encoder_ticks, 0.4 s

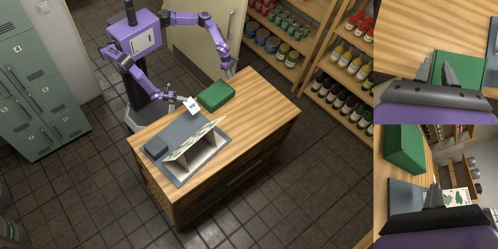R joints 118 3 17 104 -57 71 73, 597 -17 1008, 74 66 -14, 19 0 98, 0. L joints 85 54 97 81 51 80 6, 673 341 1045, 47 0 -88, 0 -100 0, 32. Torso joints 817. Base. Camera 1510 -773 2583, -41 34 -85, 66 75 -2
3385,2085,2243,3235,1404,2858,2874,0,3010,2665,3155,2971,2623,2957,2120,32,817,0,0,2048

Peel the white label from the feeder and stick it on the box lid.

3337,1950,2352,3120,1601,2797,2794,0,3010,2665,3155,2971,2623,2957,2119,32,817,0,0,2048
